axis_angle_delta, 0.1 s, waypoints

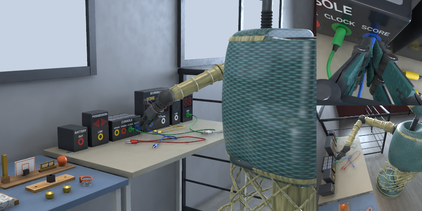R 878 -76 64, 69 13 -71, 18 -98 0, 4. Base. Camera -850 1317 515, 74 -65 -15, -66 -75 0

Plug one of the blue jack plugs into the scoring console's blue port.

position: -0.1 -0.2 -0.2; rotation: 0.23 -0.97 0.09 1.6; gripper: 0.0
base: 0.0 0.0 0.0
